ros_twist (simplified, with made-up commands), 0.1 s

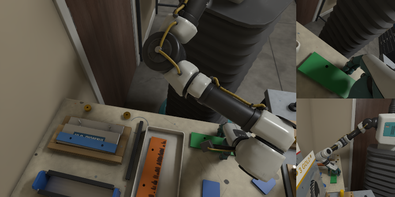R 251 -411 14, 0 0 -100, -52 85 0, 65, tips 15 7 124, 24 87 125, 6 87 125, -10 40 66, -21 39 59. Base. Camera 238 -734 610, -40 40 -82, 72 69 -2

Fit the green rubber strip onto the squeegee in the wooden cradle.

twist: {linear: {x: 0.000, y: 0.000, z: 0.000}, angular: {x: 0.00, y: 0.00, z: 0.00}}
gripper: {position: 0.056}
thumb: {thumb_x: 0.000, thumb_y: 0.000, thumb_z: 0.000}
index: {index_x: 0.000, index_y: 0.000, index_z: 0.000}
middle: {middle_x: 0.000, middle_y: 0.000, middle_z: 0.000}
ring: {ring_x: 0.000, ring_y: 0.000, ring_z: 0.000}
little: {little_x: 0.000, little_y: 0.000, little_z: 0.000}
cmd_vel: {linear: {x: 0.000, y: 0.000}, angular: {z: 0.00}}
